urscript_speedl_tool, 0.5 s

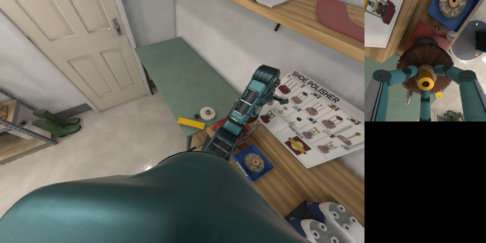R 343 507 374, 0 100 0, -88 0 -47, 36, tips 0 -26 152, 23 13 152, -24 14 152. Camera 800, 0 86 51, 100 0 0

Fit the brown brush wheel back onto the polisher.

speedl(in_tool([0.004, 0.000, 0.056, 0.00, 0.00, 0.00]), a=5)
rq_move(218)
set_thumb([0.000, 0.000, 0.000])
set_index([0.000, 0.000, 0.000])
set_middle([0.000, 0.000, 0.000])
